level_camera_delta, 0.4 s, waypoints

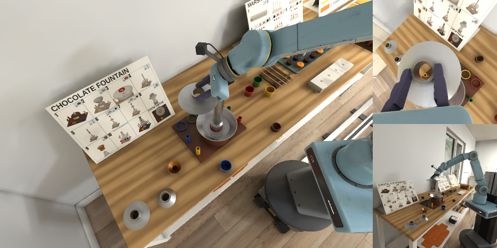R 12 442 386, -75 67 2, 2 -1 100, 39. Camera 1555, -6 87 50, 100 7 0

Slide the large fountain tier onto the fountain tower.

R566500516499489500463
